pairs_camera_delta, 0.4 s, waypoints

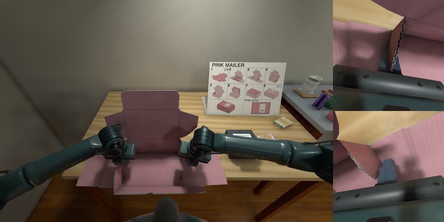R 92 202 606, -9 55 83, 97 23 -5, 0. L -172 209 619, 1 60 80, 100 1 -2, 3. Base. Head 0 40. Camera 575, 0 -77 -64

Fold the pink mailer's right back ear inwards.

R: position x=-34 y=-3 z=-5 rotation rx=-0.1 ry=-5.4 rz=+7.0 grip=+1 | L: position x=+0 y=+12 z=+7 rotation rx=-1.8 ry=+0.9 rz=+0.5 grip=-3 | base forward=+0 left=+0 turn_left=+0.0 | head pan=+0.8 tilt=-0.1
